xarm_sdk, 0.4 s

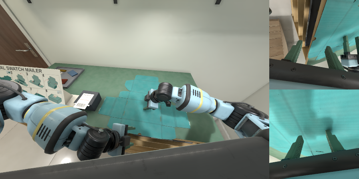R 477 -125 906, 33 30 -90, -93 24 -26, 59. L 277 -12 939, 28 -55 -79, 86 -23 46, 60. Base. Head -7 46. Camera 135 -10 1410, 69 -8 -72, -12 -99 0
right.set_servo_cartesian([477.1, -125.1, 906.1, -163.8, 21.1, -98.7])
right.set_gripper_position(452)
left.set_servo_cartesian([277.4, -12.0, 939.0, 149.6, 24.4, 61.6])
left.set_gripper_position(461)
base.move(0.0, 0.0, 0.0)
head.move(-6.8, 45.8)

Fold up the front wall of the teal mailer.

right.set_servo_cartesian([452.8, -119.5, 901.0, -164.2, 20.8, -98.7])
right.set_gripper_position(462)
base.move(0.2, 0.0, 0.0)
